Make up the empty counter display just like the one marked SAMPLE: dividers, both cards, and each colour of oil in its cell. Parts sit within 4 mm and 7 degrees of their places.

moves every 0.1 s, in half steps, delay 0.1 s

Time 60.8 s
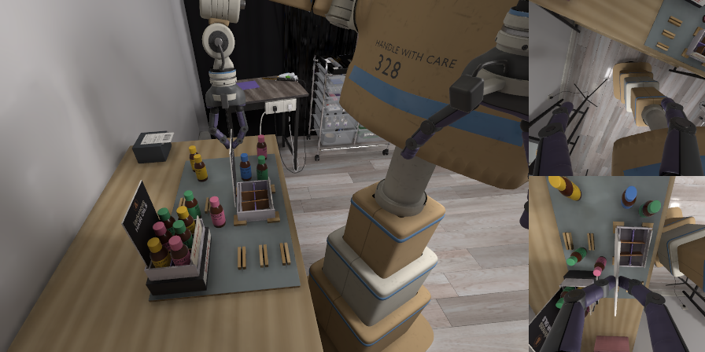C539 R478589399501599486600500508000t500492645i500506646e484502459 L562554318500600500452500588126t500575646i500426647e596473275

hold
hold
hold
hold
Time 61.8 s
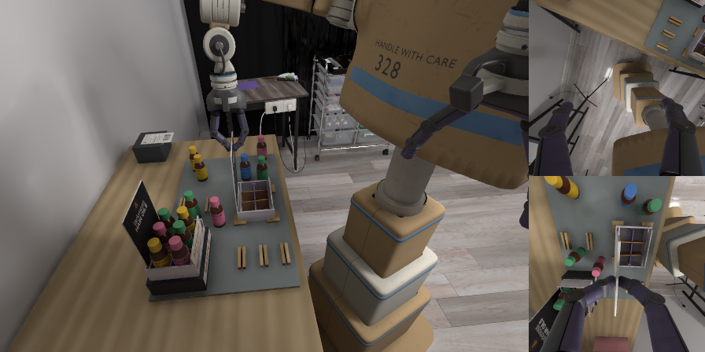C539 R478590399501599486600500508000t500492645i500506646e484502459 L562554318500600500452500588126t500575646i500426647e596473275

hold
R503498501500498496500
R503500501500498493500
R503502501
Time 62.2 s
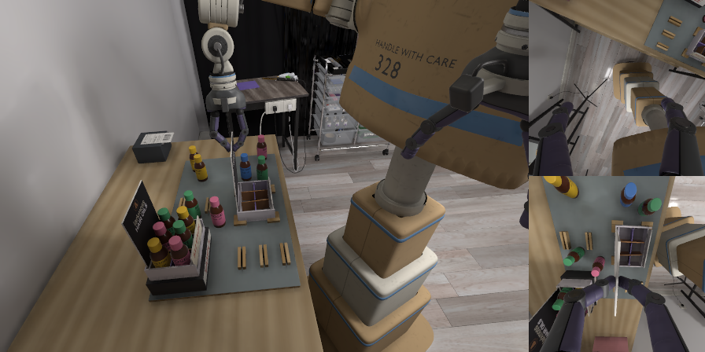C539 R478590399503599486600498509000t500492645i500506646e484503459 L562554318500600500452500588126t500575646i500426647e596473275

R503504501
R503506501
R503508501
R503508501
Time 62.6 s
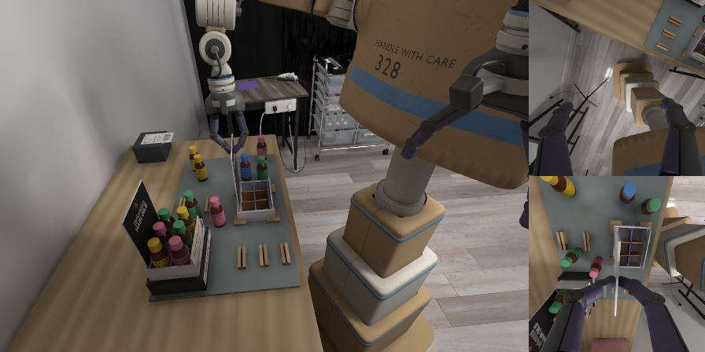C539 R478592399504599486600497509000t500492645i500506646e483504458 L562554318500600500452500588126t500575646i500426647e596473275

R503508501
R503508501
R503508501
R503510501
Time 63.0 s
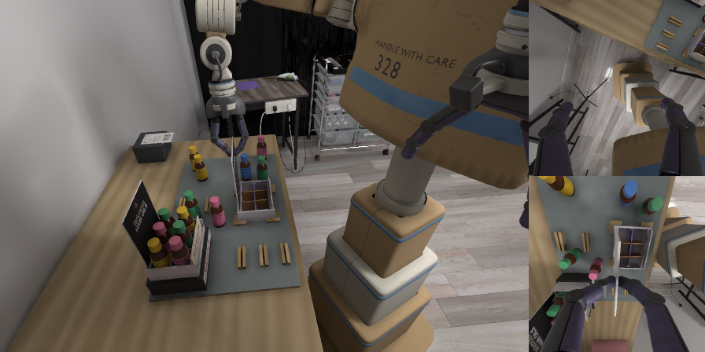C539 R478594399504599486600497509000t500492645i500506646e483505458 L562554318500600500452500588126t500575646i500426647e596473275

R503510501
R503508501
R503508501
R503508501
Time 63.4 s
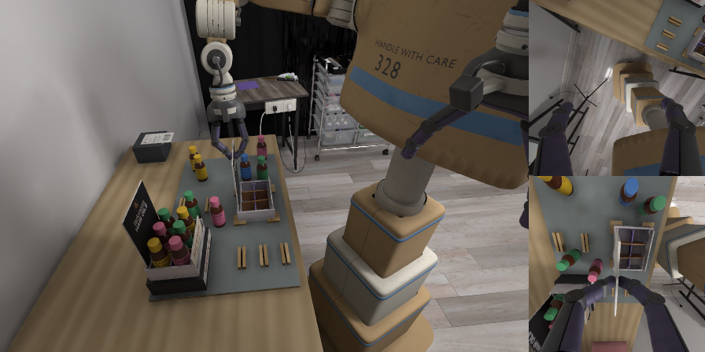C539 R478597399504599486600497509000t500492645i500506646e483506458 L562554318500600500452500588126t500575646i500426647e596473275

R503508501
R503508501
R503510501
R503510501
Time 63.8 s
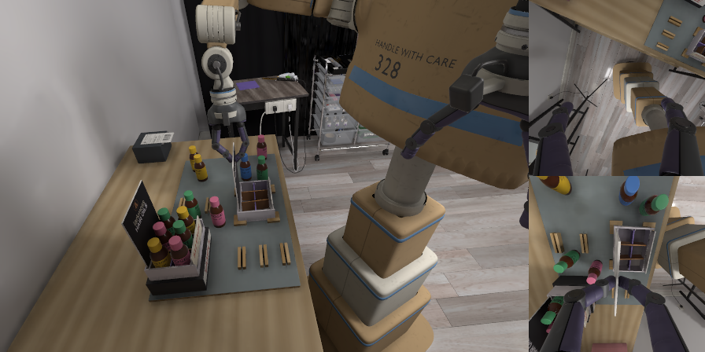C539 R478599399504599486600497509000t500492645i500506646e482508457 L562554318500600500452500588126t500575646i500426647e596473275

R503508501
hold
hold
hold
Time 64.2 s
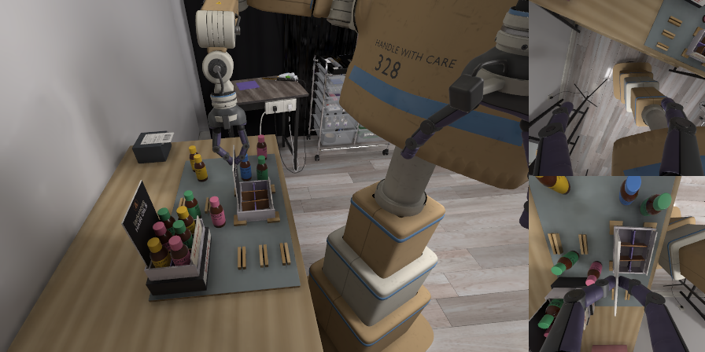C539 R478601399504599486600497509000t500492645i500506646e482509457 L562554318500600500452500588126t500575646i500426647e596473275

R502498499t500506497i500491496
R502500499t500499500i500499500
Rt500498500i500502500
R503494501t500496500i500504500
R503478501500502500500t500490500i500512500
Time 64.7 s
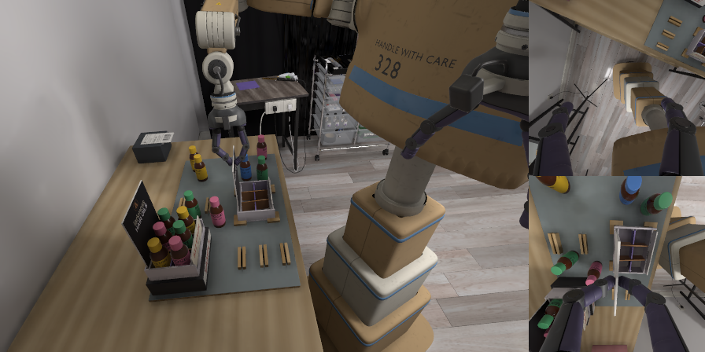C539 R478601398504599486600497509001t500490646i500507647e482509457 L562554318500600500452500588126t500575646i500426647e596473275

R500464500502508499500t500483500i500518500
R489458493507520500500t500488500i500514500
R477462483510530501500e502470455
R467474475514538501500
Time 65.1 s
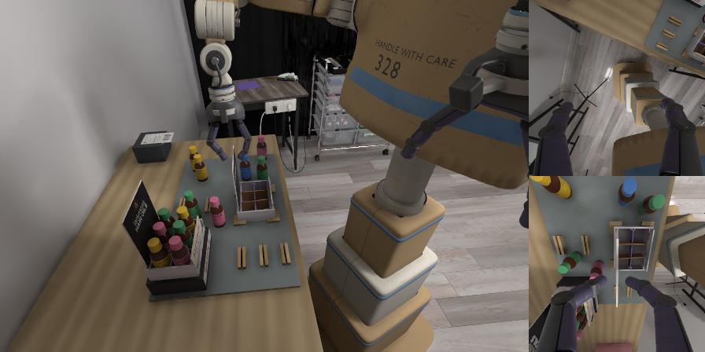C539 R477596398503599488600497502030t500475646i500522647e483506456 L562554318500600500452500588126t500575646i500426647e596473275

R462486469514542501500
R463506464514540501500
R469526462511532503500
R476550458506520503500
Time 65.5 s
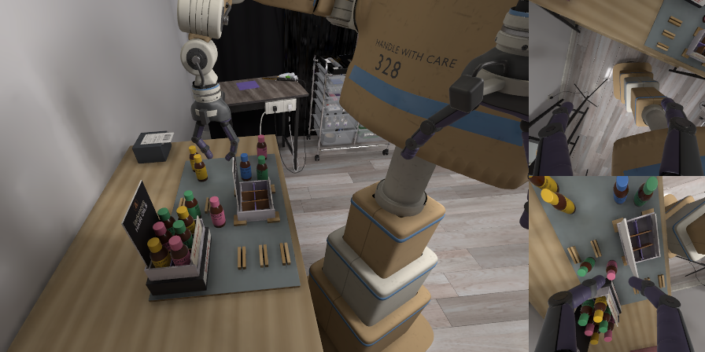C539 R469593392501600497597498474034t500475646i500525647e483504442 L562554318500600500452500588126t500575646i500426647e595473275

R484566456
R490572462
R496568472
R500556484
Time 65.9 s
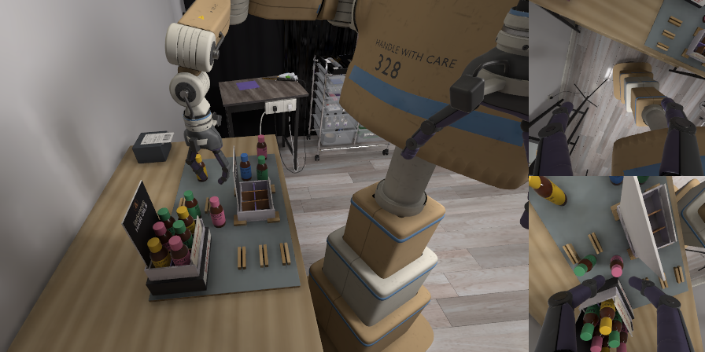C539 R464606383501600500594499465034t500475646i500525647e484513428 L562554318500600500452500588126t500575646i500426647e596473275

R501538495
R503520501
R501508502
hold
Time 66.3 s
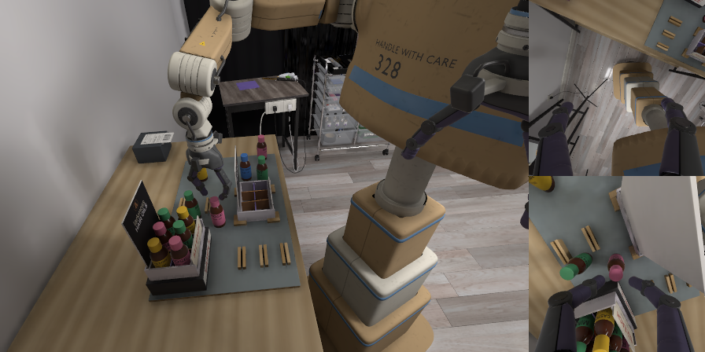C539 R464615381500600500594500466034t500475646i500525647e485519424 L562554318500600500452500588126t500575646i500426647e596473275

hold
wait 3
R505498504
hold
hold
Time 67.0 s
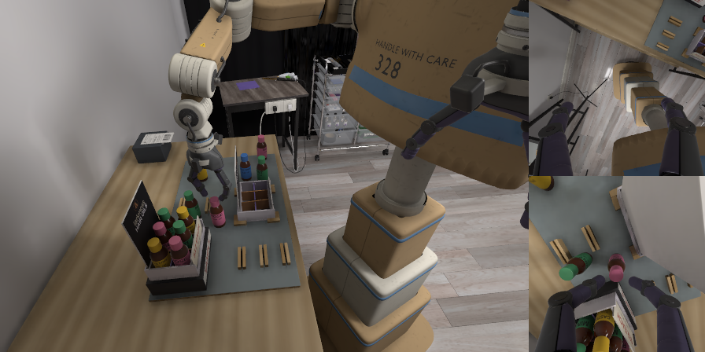C539 R464616381500600500594500466034t500475646i500525647e484519425 L562554318500600500452500588126t500575646i500426647e596473275

R502496503
hold
R501498502t500504500i500495500
R503510501
R504522502t500504500i500495500
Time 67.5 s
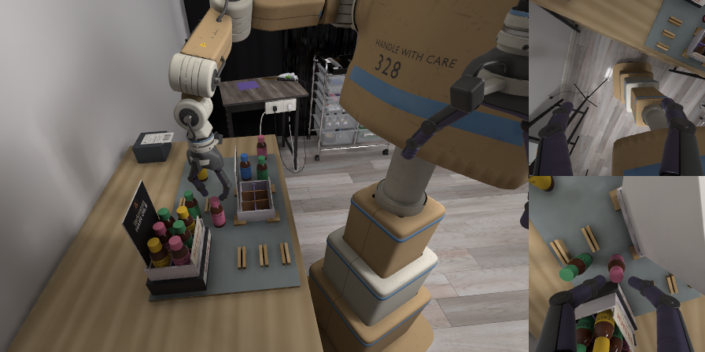C539 R464616381500600500594500466030t500477646i500523647e484519425 L562554318500600500452500588126t500575646i500426647e596473275

R502522503t500504500i500495500
R501516502t500504500i500495500
R503508501t500504500i500495500
Rt500501500i500497499
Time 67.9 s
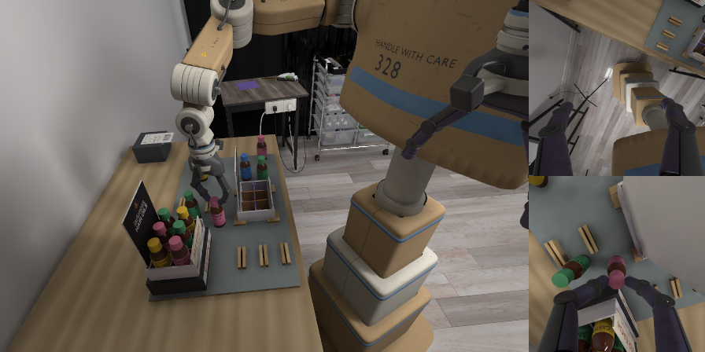C539 R464621381500600500594500466021t500481646i500518647e485522424 L562554318500600500452500588126t500575646i500426647e596473275

Rt500506498i500490496
Rt500511496i500483493
Rt500513495i500482492
R503492501t500513495i500482493
R507478500
R514462497i500482493
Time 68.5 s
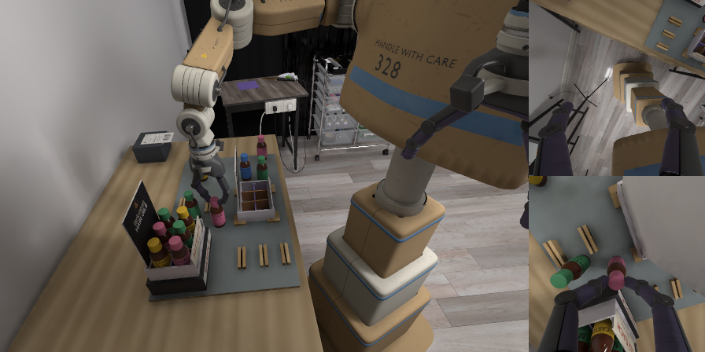C539 R464621381500600500594500466018t500482646i500516646e485523424 L562554318500600500452500588126t500575646i500426647e596473275

R531448487
R547440478
R565436472e506458490
R573440474e508462486
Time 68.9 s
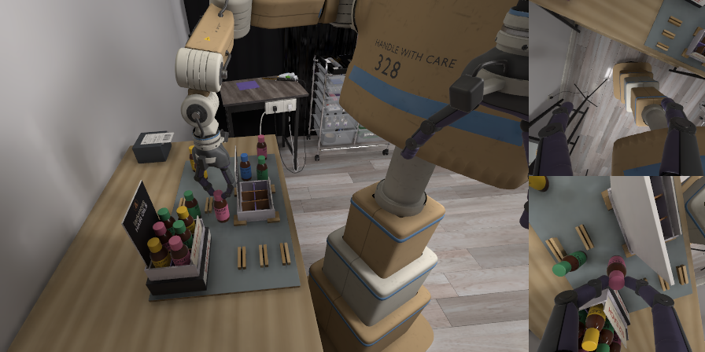C539 R470611379500600500594500466018t500482646i500516646e484517425 L562554318500600500452500588126t500575646i500426647e596473275

R572450484e507470489
R565460493e506470494
R560474507e504470502
R554486522e501480509
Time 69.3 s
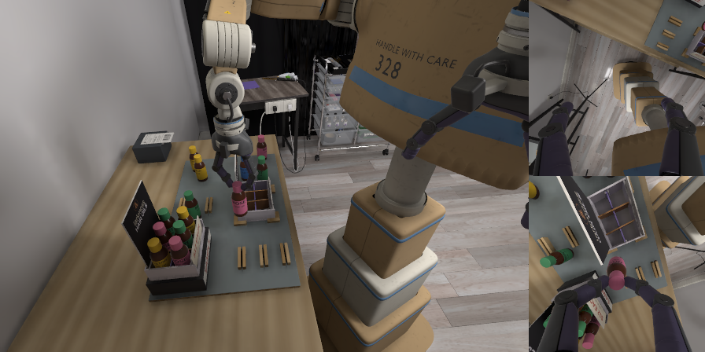C539 R484601375499600500594501466018t500482646i500516646e486509424 L562554317500600500452500588126t500575646i500426647e596473275

R545500539e494496522
R538510550
R529522555
R521530553
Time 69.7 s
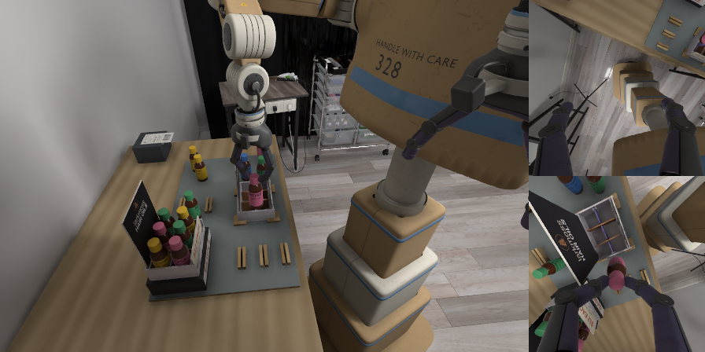C539 R493601381499600500594500466018t500482646i500516646e485507429 L562554317500600500452500588126t500575646i500426647e596473275

R513534539
R507528521
R505516509
R502506503
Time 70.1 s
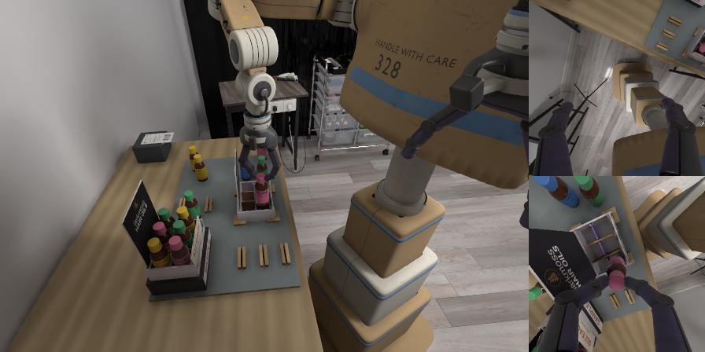C539 R496608389500600500594500466018t500482646i500516646e483512434 L562554318500600500452500588126t500575646i500426647e596473275

hold
hold
R503496501
hold
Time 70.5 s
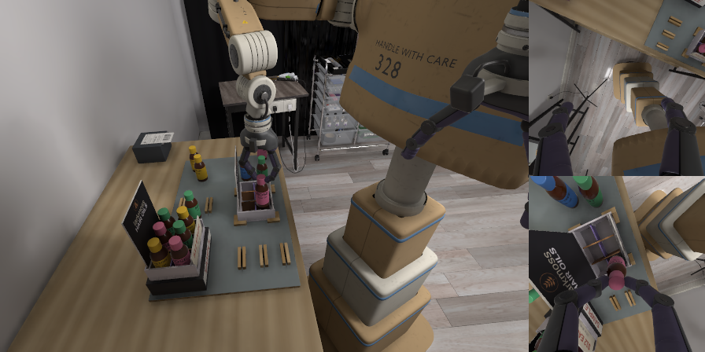C539 R496609389500600500594500466018t500482646i500516646e483513434 L562554318500600500452500588126t500575646i500426647e596473275

hold
R503498501
R503502501
R503510501
R501516502
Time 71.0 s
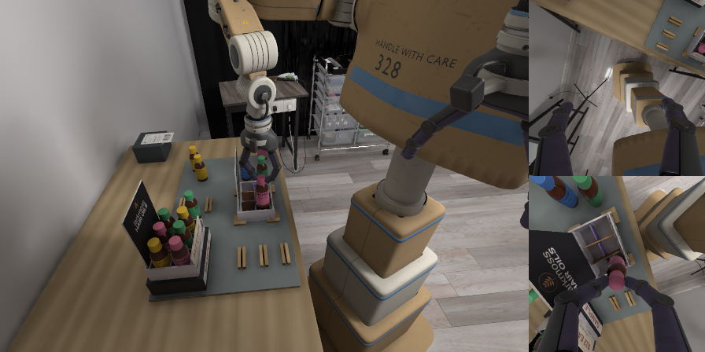C539 R496609389500600500594500466018t500482646i500516646e483513433 L562554318500600500452500588126t500575646i500426647e596473275

R501520502
R501524502
R503526501
R503526501
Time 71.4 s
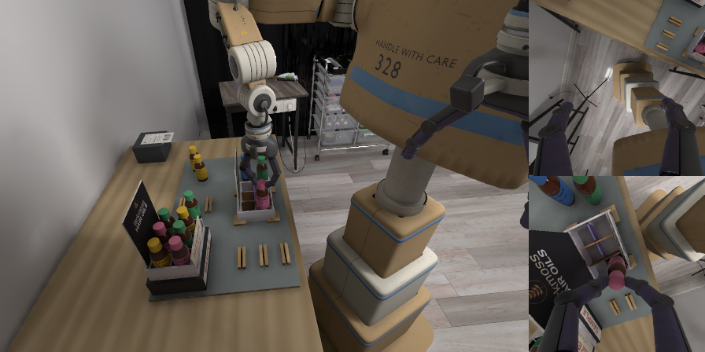C539 R496614389500600500594500466018t500482646i500516646e482516433 L562554318500600500452500588126t500575646i500426647e596473275

R503520501
R501512502
hold
hold
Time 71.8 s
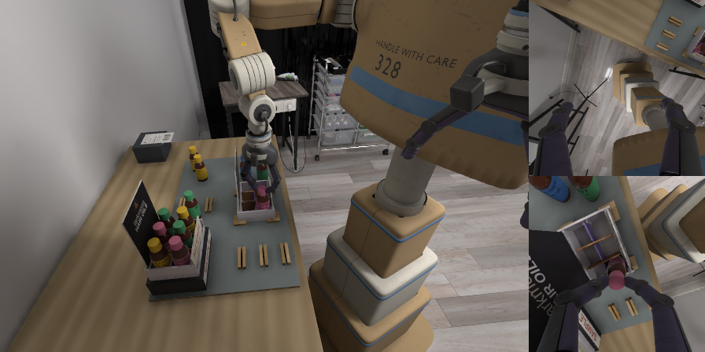C539 R496619389500600500594500466018t500482646i500516646e482520432 L562554318500600500452500588126t500575646i500426647e596473275

hold
R503500501t500507498i500491497
Rt500499500i500499500
Rt500498500i500502500
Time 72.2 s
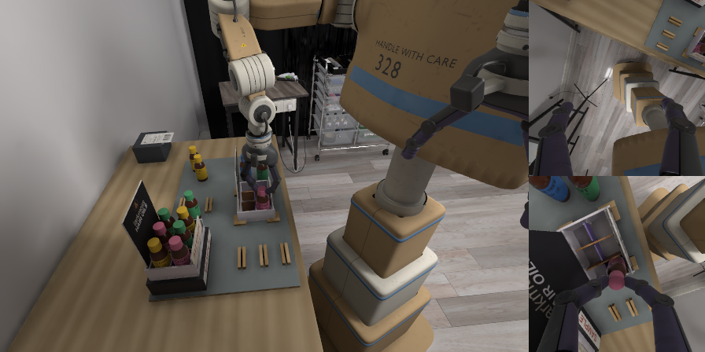C539 R496619389500600500594500466018t500482646i500517646e482520432 L562554318500600500452500588126t500575646i500426647e596473275

R501494502t500496500i500504500
R502482503t500494500i500507500
R503468505t500495500i500507500
R506472519i500504500
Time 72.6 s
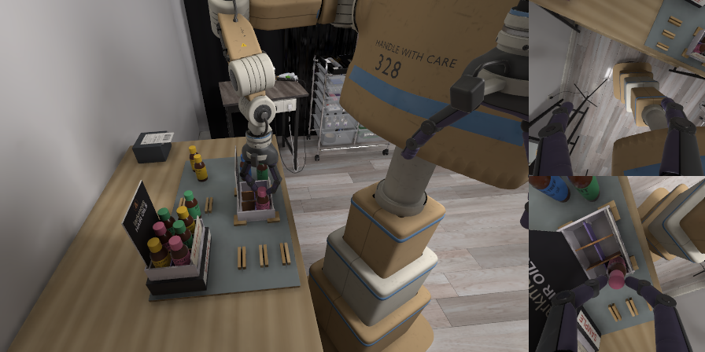C539 R496618389500600500594500466027t500477646i500521646e482520432 L562554318500600500452500588126t500575646i500426647e596473275

R510486538i500502500
R508496567500502500500e492490555
R501498590
R485498598500504500500
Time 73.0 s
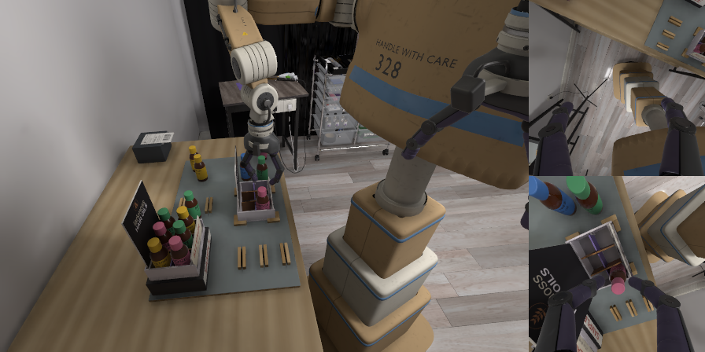C539 R497615397500600500594500465034t500474646i500525647e481517439 L562554317500600500452500588126t500575646i500426647e596473275

R469498599502506499500
R451498595502508499500
R438498584500508500500
R424496573500508500500
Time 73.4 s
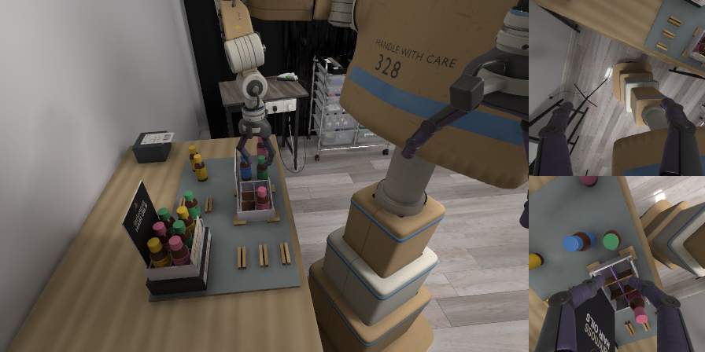C539 R491615417500600500592500462034t500474646i500525647e482516461 L562554318500600500452500588126t500575646i500426647e596473275

R414494568500508500500
R409494559501508502500
R407494551501508502500
R404494546503508501500
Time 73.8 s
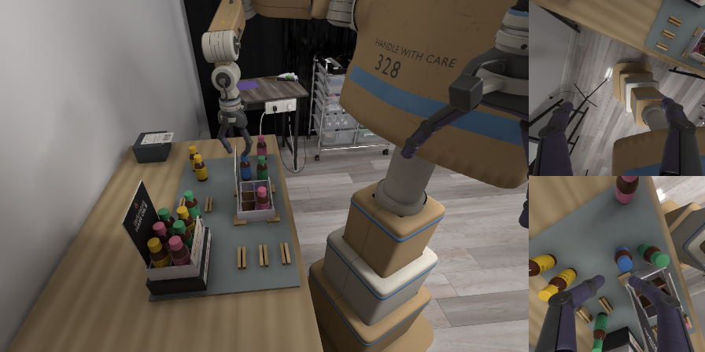C539 R473615431501600499590499457034t500474646i500525647e486516475 L562554318500600500452500588126t500575646i500426647e596473275

R403494544501508502500
R401496541501506502500
R405496539501506502500
R414496531502504503500
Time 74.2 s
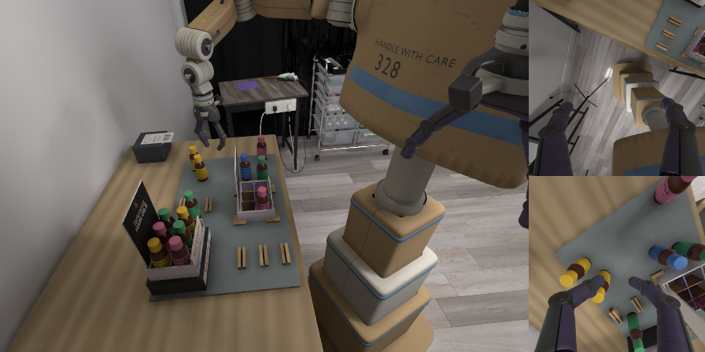C539 R452614441501600499588498452034t500474646i500525647e485517473 L561554318500600500452500588126t500575646i500426647e595473275

R429496525e482522448
R452502516
R473506509
R488504502
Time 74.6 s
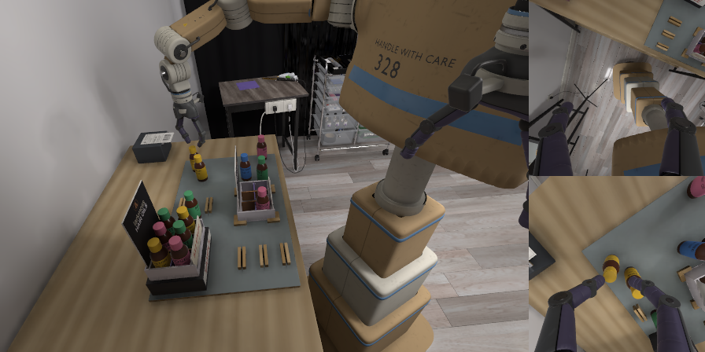C539 R436615447501600499587499450034t500474646i500525647e483520464 L561554318500600500452500588126t500575646i500426647e596473275

hold
hold
hold
hold
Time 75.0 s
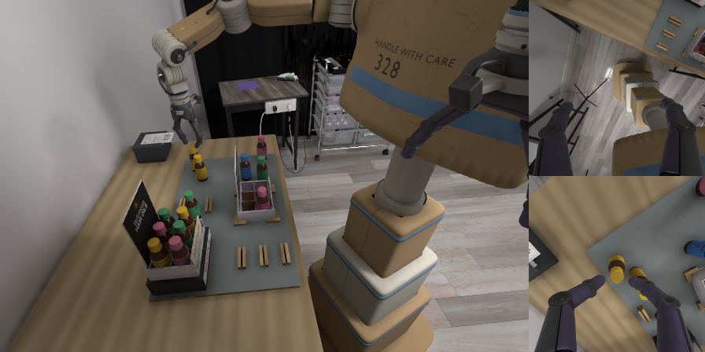C539 R434616447500600500587500450034t500474646i500525647e482521462 L562554318500600500452500588126t500575646i500426647e596473275

hold
R505496497
hold
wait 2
R504510500t500505500i500495500
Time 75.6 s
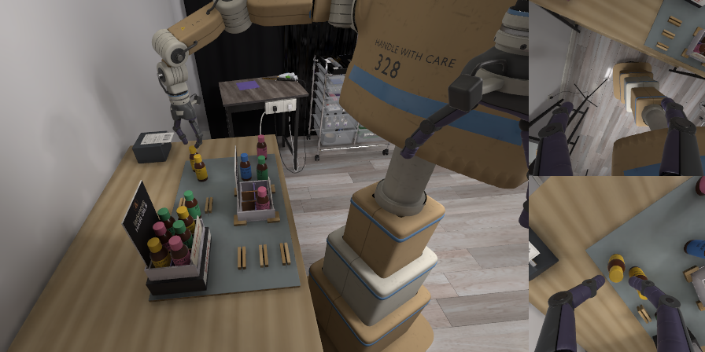C539 R434616447500600500587500450034t500474646i500525647e482521462 L561554318500600500452500588126t500575646i500426647e596473275

R504520500
R503522498i500495500
R505514497t500505500i500495500
R503506498i500495500
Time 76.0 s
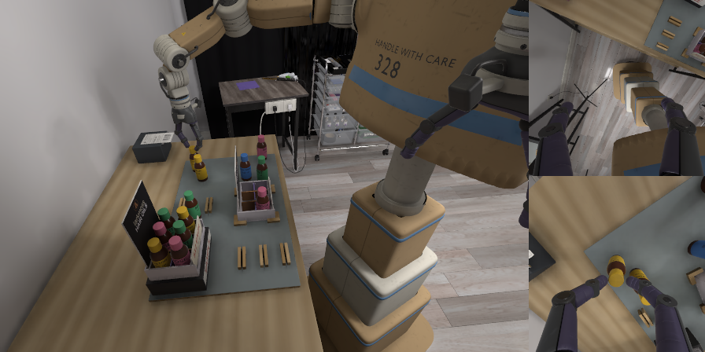C539 R434620447500600500587500450025t500479646i500521647e482524460 L561554318500600500452500588126t500575646i500426647e596473275

R504502500t500505500i500495500
Rt500502499i500496498
Rt500507497i500489496
R504496500t500512495i500482492
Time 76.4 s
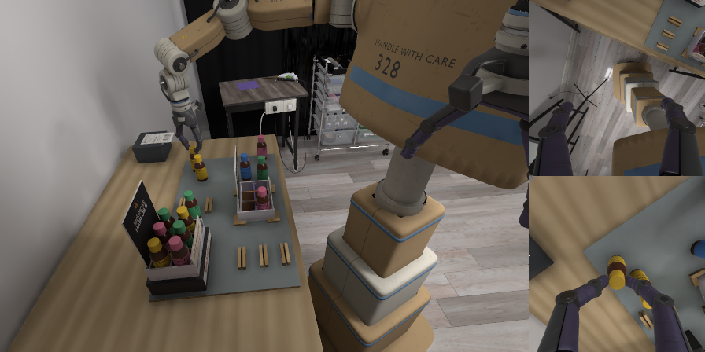C539 R434621447500600500587500450019t500481646i500517646e482525460 L562554318500600500452500588126t500575646i500426647e596473275

R506490499t500513495i500482492
R511474499i500481492
R520456498i500482493
R543440494
R565432488500502500500
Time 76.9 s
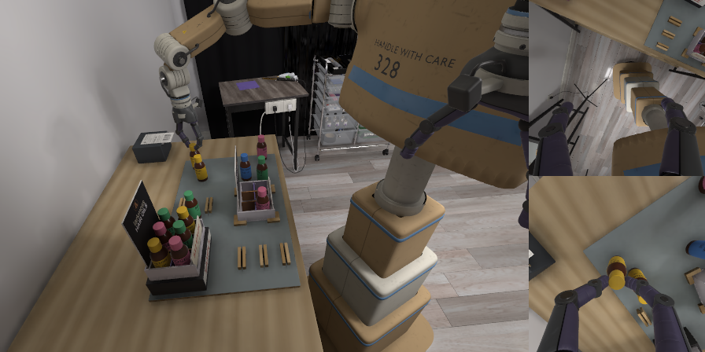C539 R436617447500600500587500450018t500482646i500517646e482522464 L561554318500600500452500588126t500575646i500426647e596473275

R580432482499504498500
R589436474499510498500
R591444469501520497500e517468530
R593448461501532497500e513466518
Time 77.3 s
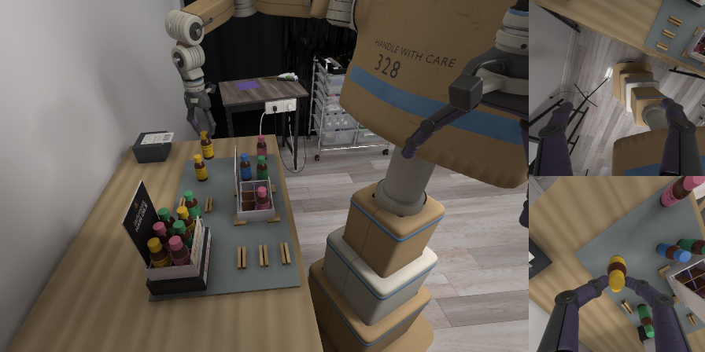C539 R450604443499600500585501447018t500482646i500517646e487514477 L562554318500600500452500588126t500575646i500426647e596473275

R593454454501542497500e506464503
R590458448501546497500e500464488
R588466440500546496500e494462469
R581472433498548497500e489468456
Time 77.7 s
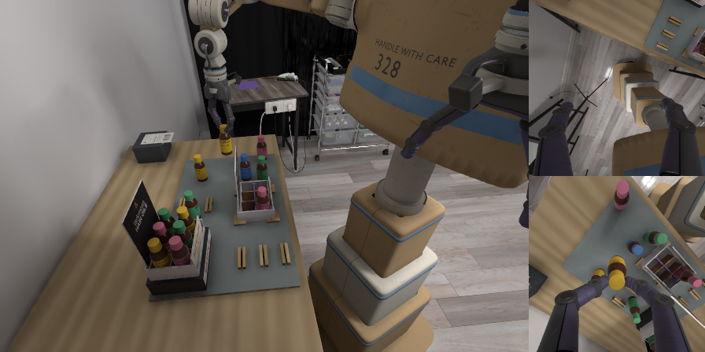C539 R469595434499600500568501427018t500482646i500517646e489507480 L562554318500600500452500588126t500575646i500426647e595473275

R574478423499548498500e481474439
R566486418501546497500e477482423
R553496412501542497500e476490410
R539504406499536498500e480498405
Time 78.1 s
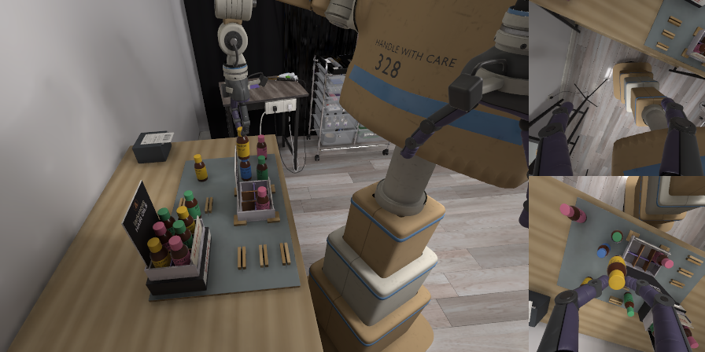C539 R483590419499600500540501408018t500482646i500517646e486501468 L562554318500600500452500588126t500575646i500426647e595473275

R522514402499530498500e484508399
R508522405499522498500e490514402
R496532412497512499500e495522411
R488542426
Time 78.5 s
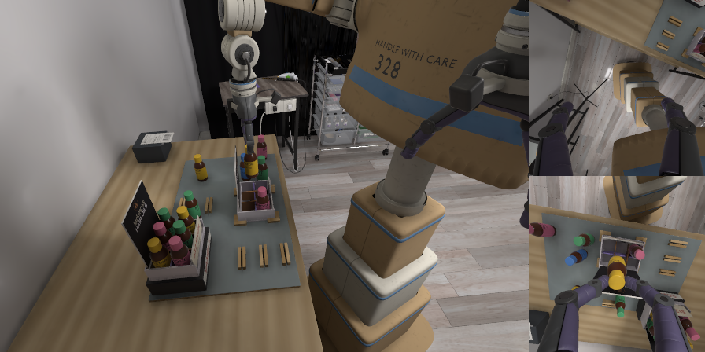C539 R488594399500600501519501402018t500482646i500517646e483502447 L562554318500600500452500588126t500575646i500426647e595473275

R486548451
R491550475
R495544491
R500532500
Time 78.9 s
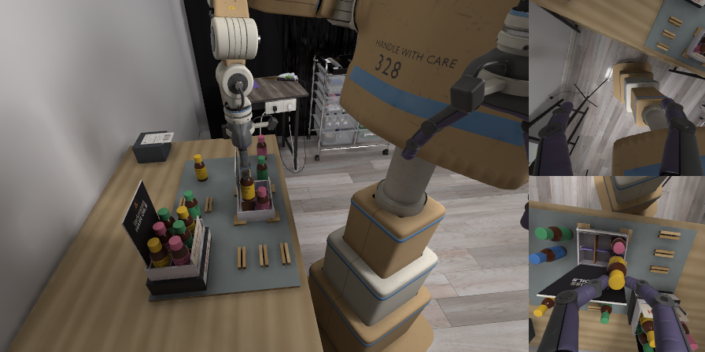C539 R486604388501600500517500401018t500482646i500517646e483509435 L562554317500600500452500588126t500575646i500426647e596473275

R502516503
R501504502
R501498502
hold
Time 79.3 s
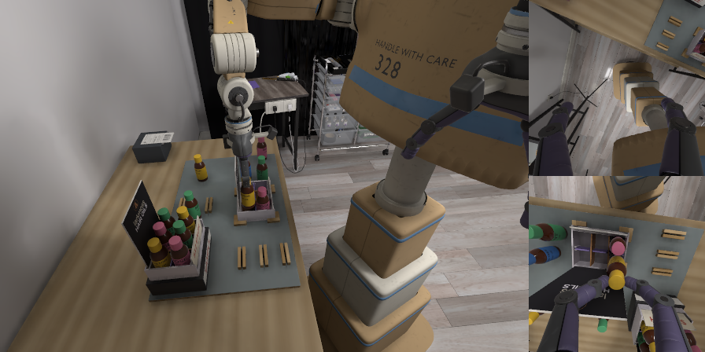C539 R486609387500600500517500401018t500482646i500517646e483512434 L562554318500600500452500588126t500575646i500426647e596473275

hold
hold
hold
R500498504
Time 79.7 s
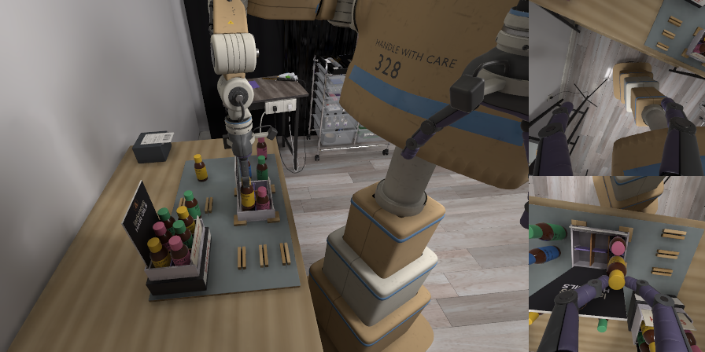C539 R486609387500600500517500401018t500482646i500517646e482512434 L562554318500600500452500588126t500575646i500426647e596473275

hold
hold
hold
R501500502
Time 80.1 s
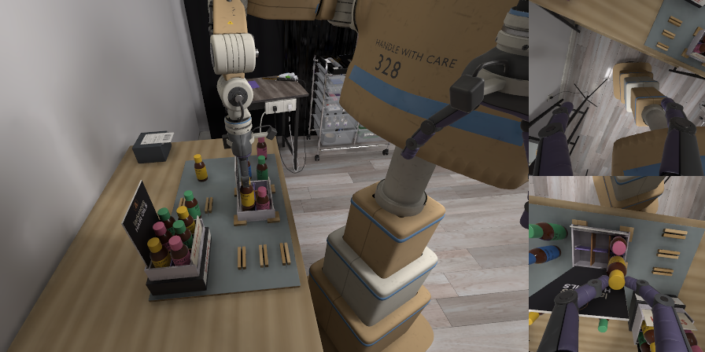C539 R485609388500600500517500401018t500482646i500517646e482512435 L562554318500600500452500588126t500575646i500426647e596473275

R499504503502500499500
R499510503
R501516502
R501522502
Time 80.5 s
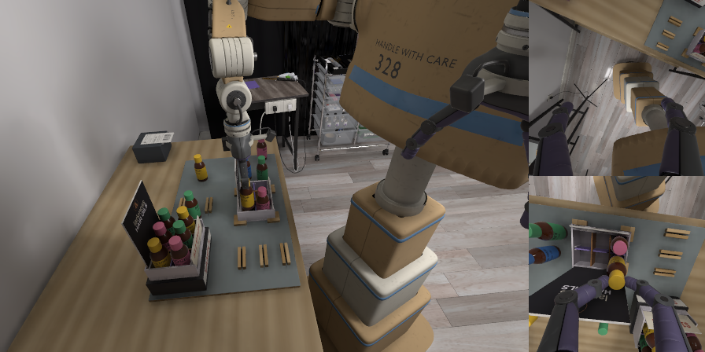C539 R485611388501600501517501401018t500482646i500517646e482513434 L562554318500600500452500588126t500575646i500426647e596473275

R501524502
R503526501
R503524501
R503520501
